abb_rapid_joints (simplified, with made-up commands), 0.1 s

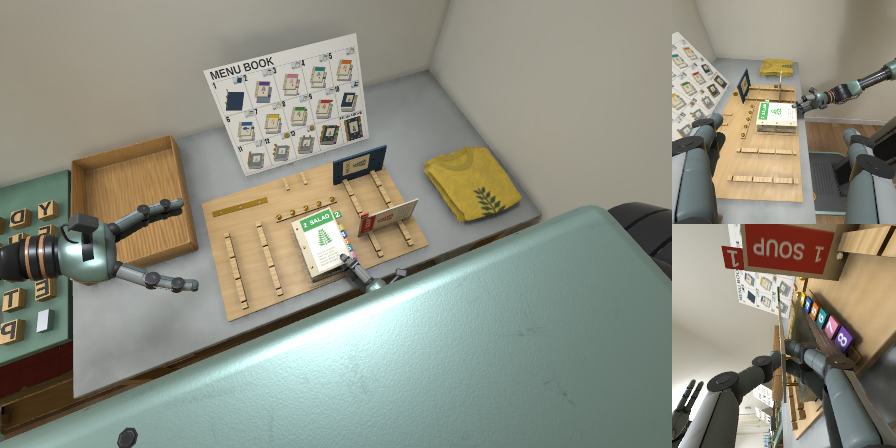R joints -40 -3 91 143 -38 18, 330 -137 73, 93 34 -10, -5 -16 -99, 0, tips 0 -9 144, 12 6 146, -12 6 146. L joints -2 37 122 96 -85 30, 380 145 317, 0 -87 -50, -100 0 0, 126, tips 0 75 145, 12 -74 147, -12 -74 147. Torso joints 836. Base. Camera 109 -22 777, 41 -17 -90, -37 -93 0
T_ROB_R: MoveAbsJ [-40.2,-3.2,90.6,143.1,-38.3,18.0], v10, fine, tool0;
T_ROB_R: g_MoveTo 0.0;
T_ROB_R: Set_thumb [0.0,-8.5,144.1];
T_ROB_R: Set_index [11.5,6.2,145.9];
T_ROB_R: Set_middle [-11.5,6.0,146.0];
T_ROB_L: MoveAbsJ [-1.6,37.4,121.8,96.0,-85.3,30.1], v10, fine, tool0;
T_ROB_L: g_MoveTo 126.1;
T_ROB_L: Set_thumb [0.0,75.1,145.5];
T_ROB_L: Set_index [11.5,-74.1,146.5];
T_ROB_L: Set_middle [-11.5,-74.1,146.5];
Set_torso [836.2];
Set_base [0.0,0.0,0.0];

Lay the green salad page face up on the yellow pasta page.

T_ROB_R: MoveAbsJ [-41.1,-3.8,92.5,141.5,-36.3,15.8], v80, fine, tool0;
T_ROB_R: Set_thumb [0.0,16.7,128.6];
T_ROB_R: Set_index [11.5,-13.9,135.1];
T_ROB_R: Set_middle [-11.5,-14.8,134.3];
T_ROB_L: Set_thumb [0.0,75.2,145.4];
Set_base [0.0,0.1,0.0];
